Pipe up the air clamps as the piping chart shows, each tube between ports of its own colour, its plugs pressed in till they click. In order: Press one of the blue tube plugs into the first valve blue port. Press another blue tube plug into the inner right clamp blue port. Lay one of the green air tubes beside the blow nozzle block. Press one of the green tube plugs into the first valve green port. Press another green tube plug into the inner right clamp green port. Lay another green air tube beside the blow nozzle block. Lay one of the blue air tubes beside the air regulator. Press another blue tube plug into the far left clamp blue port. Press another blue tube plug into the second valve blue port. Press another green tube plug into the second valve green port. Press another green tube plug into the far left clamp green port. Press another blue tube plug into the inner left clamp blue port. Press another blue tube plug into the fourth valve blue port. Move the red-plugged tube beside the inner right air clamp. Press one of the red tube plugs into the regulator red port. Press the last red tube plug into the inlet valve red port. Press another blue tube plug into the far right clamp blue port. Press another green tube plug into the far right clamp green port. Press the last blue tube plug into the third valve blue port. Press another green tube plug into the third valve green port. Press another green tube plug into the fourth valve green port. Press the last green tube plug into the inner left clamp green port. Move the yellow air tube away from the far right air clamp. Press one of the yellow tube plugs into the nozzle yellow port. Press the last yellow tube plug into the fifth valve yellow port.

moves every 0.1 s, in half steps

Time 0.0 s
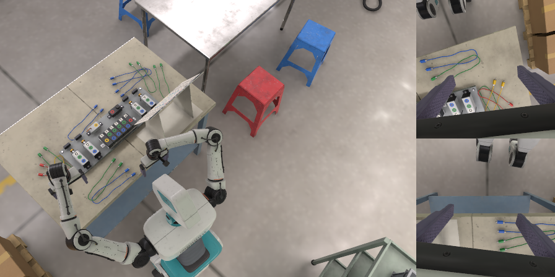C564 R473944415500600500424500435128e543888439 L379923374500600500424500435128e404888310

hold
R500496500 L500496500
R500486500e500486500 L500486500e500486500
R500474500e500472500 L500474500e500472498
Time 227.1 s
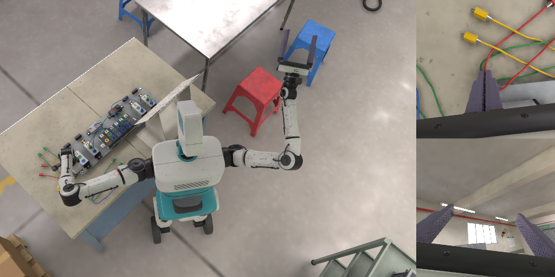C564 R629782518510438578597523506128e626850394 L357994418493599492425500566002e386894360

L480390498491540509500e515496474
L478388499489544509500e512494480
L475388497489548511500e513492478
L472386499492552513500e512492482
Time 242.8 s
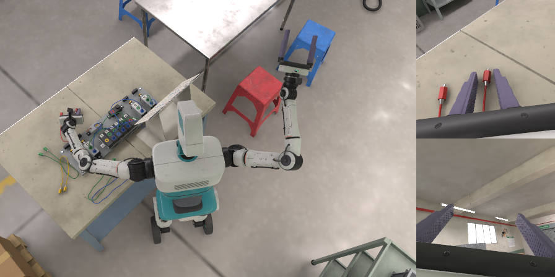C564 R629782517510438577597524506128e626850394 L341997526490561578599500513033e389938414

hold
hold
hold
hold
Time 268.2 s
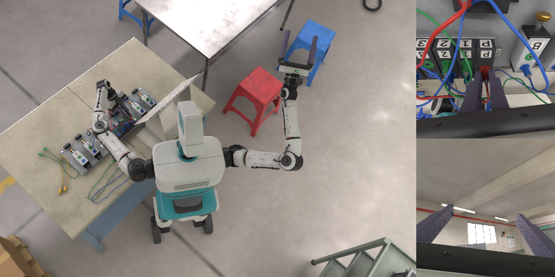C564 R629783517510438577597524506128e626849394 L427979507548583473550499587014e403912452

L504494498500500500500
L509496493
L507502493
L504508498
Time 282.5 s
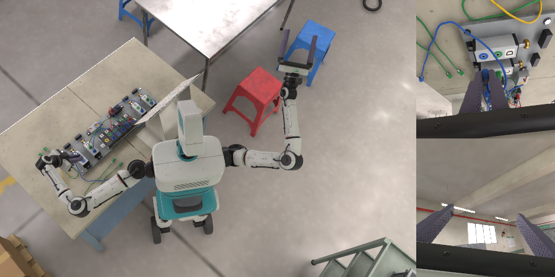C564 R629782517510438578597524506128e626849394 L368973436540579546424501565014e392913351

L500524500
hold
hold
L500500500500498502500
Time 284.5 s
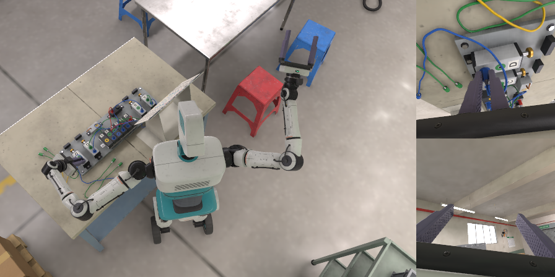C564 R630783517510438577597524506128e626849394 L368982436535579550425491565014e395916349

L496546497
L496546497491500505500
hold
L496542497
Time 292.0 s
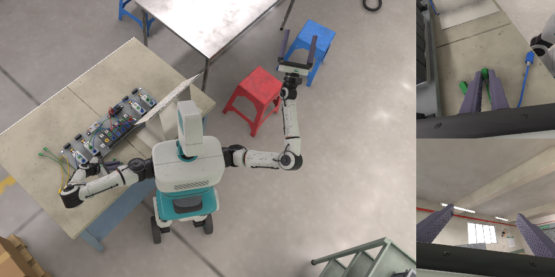C564 R629783518510438578597523506128e626850394 L418996438558568544559501419014e387896358

L496440500516516512500
L490430499533538526500
L482424500543550537500
L472416501543552537500
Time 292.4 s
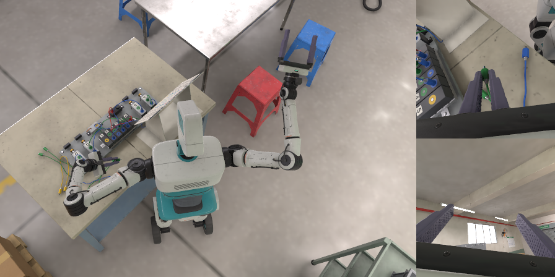C564 R629782517510438578597524506128e626849394 L415980438556570545531533411014e394892349

L464410502541548535500e533508460
L456410503540546533500e530518462
L446418505540548533500
L432434506543550535500
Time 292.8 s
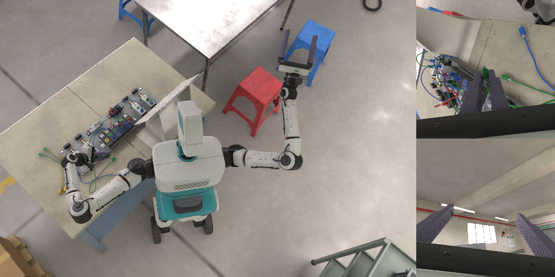C564 R629782517510438577597524506128e626850394 L405961439553571546486561422014e399894341

L422454508545550537500
L412472507543548537500
L408486507543548537500
L408498507543550537500
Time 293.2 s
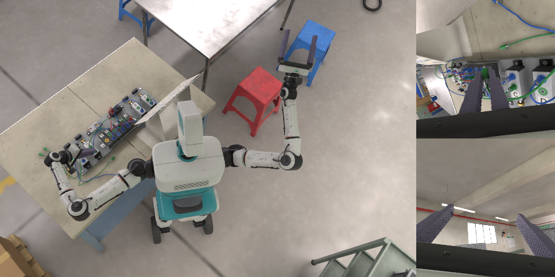C564 R629782517510438578597523506128e626850394 L385956440552569550444572459014e396901345

L412506507541550541500
L420512506542552545500
L430518505544554547500
L440524503542556549500
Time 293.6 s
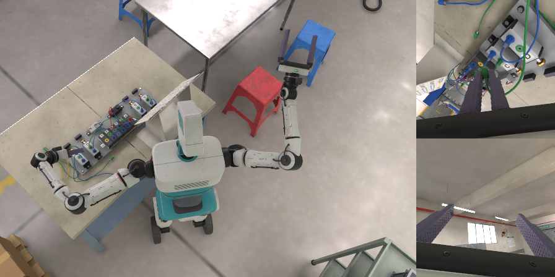C564 R629782517510438578597523506128e626850394 L369958441550569552416554509014e390906353

L452528504543558551500
L462532505541560553500
L476540503536558550500
L490550501530550545500e500520504
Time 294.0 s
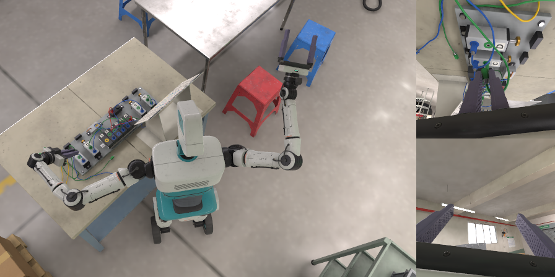C564 R629782518510438578597524506128e626850394 L362966442546572552418512556014e387908358

L496554499520534532500
L500548498510516515500
L500536500
hold
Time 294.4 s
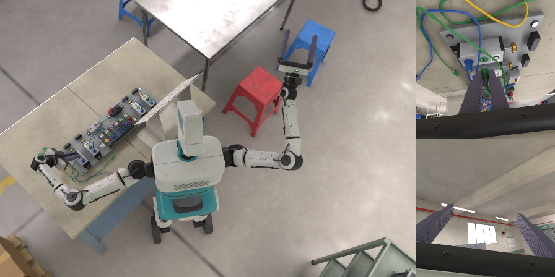C564 R629782518510438578597523506128e626849394 L361975442545573551425500566014e387911359

hold
L502500498
hold
hold
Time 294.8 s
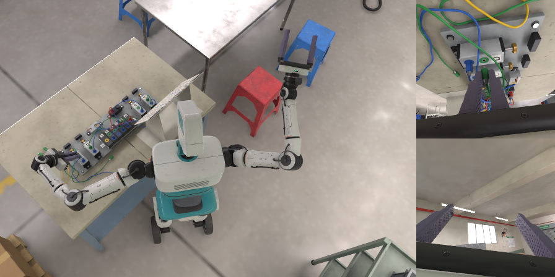C564 R629782517510438578597524506128e626849394 L362975442544573552424500565014e387911359

hold
hold
hold
hold
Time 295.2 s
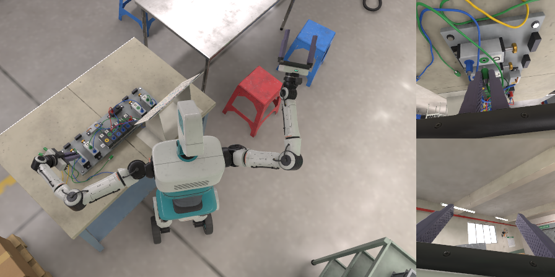C564 R629782518510438578597524506128e626849394 L362975442544573551424500565014e387911359

hold
hold
hold
L500512502504500503500
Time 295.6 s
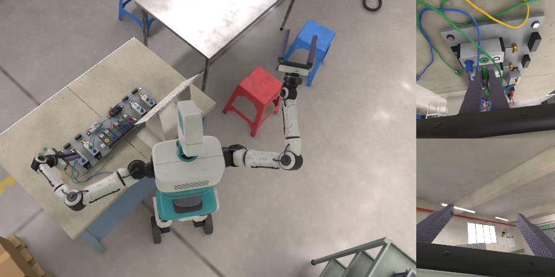C564 R629782518510438578597524506128e626849394 L362976442544573552424499566014e387911359

L500522504509500509500
L500518502
L500510500
L500508500
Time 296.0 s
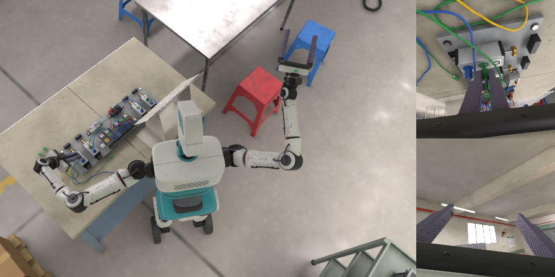C564 R629782517510438578597524506128e626849394 L362979442542573554424494565014e388912357

L500510500
L500512498500500502500
L500516498498500502500
L500518498
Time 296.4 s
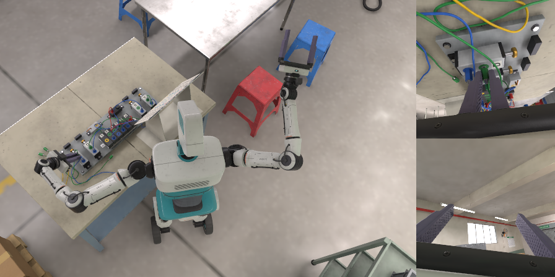C564 R629783517510438577597524506128e626849394 L362980442541573555425493565014e388912357

hold
hold
L498518498496500502500
L498526498494500503500
L498530496
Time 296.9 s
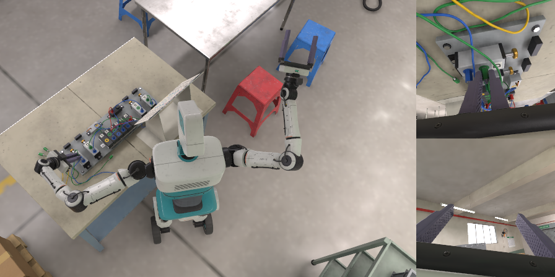C564 R630783517510438577597524506128e626849394 L362981442541573554425494566014e388912358

L498534496495500505500
L498536496493500505500
L495540495
L495542495
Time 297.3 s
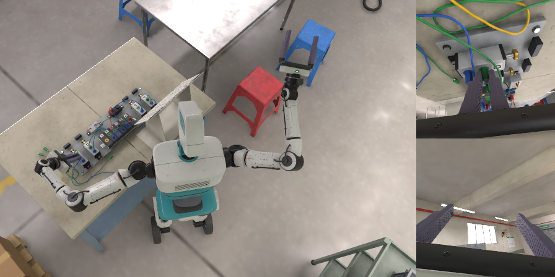C564 R630783517510438577597524506128e626849394 L362981442541573555425493566014e388912358

hold
hold
L496540497
L498528496493498505500
L498514498496498502500
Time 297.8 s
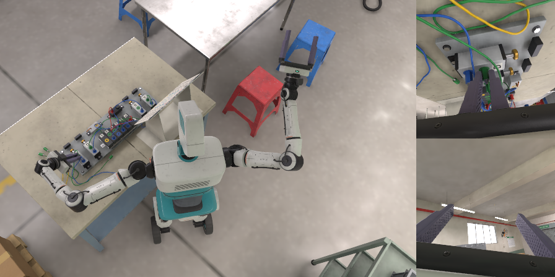C564 R630783517510438577597524506128e626850394 L362981442541573555425493566014e388912358

L500506500498500500500
L500500500500500500500
L500498502
hold
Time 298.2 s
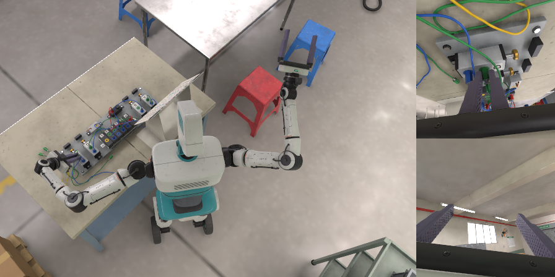C564 R629782517510438578597524506128e626849394 L362981442541573555425494566014e388913357

hold
L500498500500500500510
L500498500500500500508
hold
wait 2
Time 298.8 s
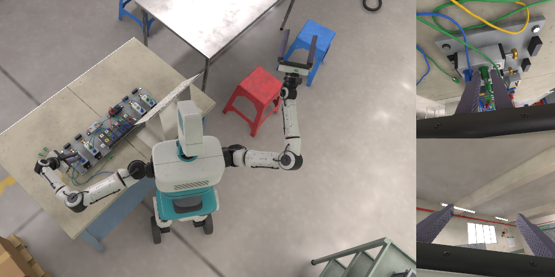C564 R629782517510438578597524506128e626849394 L362981442541573555425493565022e388912357

hold
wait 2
L495488491
L483464474
L469438458
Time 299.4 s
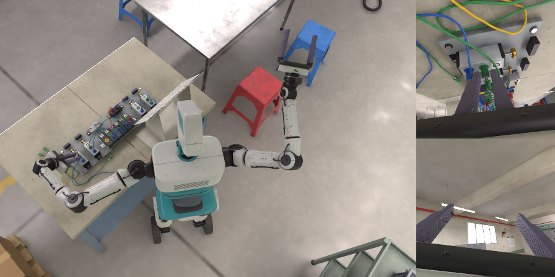C564 R629782518510438578597523506128e626849394 L360978440541573555425493565022e389912356

L459418447
L457412443492496497500
L461412446479490493500
L486426467469484492500
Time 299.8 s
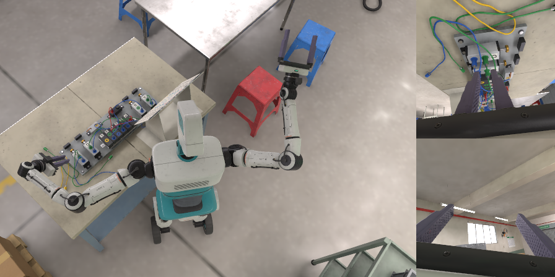C564 R629782517510438577597524506128e626849394 L351959428541576551422500563022e389908356

L527450503461478491500
L558474533457476493500
L577492551461478495500e493488509
L586504560467480494500e490494517
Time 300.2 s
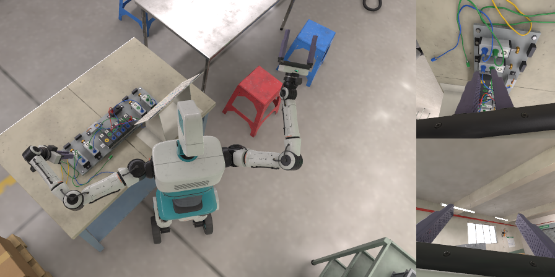C564 R629783517510438578597524506128e626850394 L361952433537586534413520546022e388903356

L590508561469482496500e485492526
L594508557469482498500e482490534
L597510551468480498500e479494543
L598508544468478500500
